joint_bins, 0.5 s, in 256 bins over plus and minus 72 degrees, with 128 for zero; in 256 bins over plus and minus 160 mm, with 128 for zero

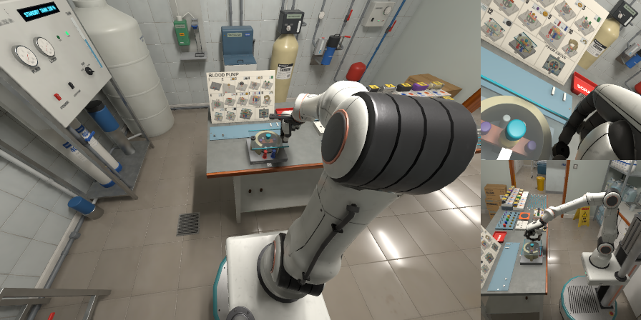R joints 18 5 117 3 25 -20, 612 -143 103, -1 0 -100, 98 -21 -1, 8, tips 23 46 154, 25 85 156, 9 65 88, -14 62 79, -31 59 72. Torso joints 459. Base. Camera 18 148 671, 63 -7 -77, -11 -99 0

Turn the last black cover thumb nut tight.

118 127 129 66 136 215 0 129 133 125 129 124 125 128 127 128 128 128 128 128 128 128 128 128 128 128
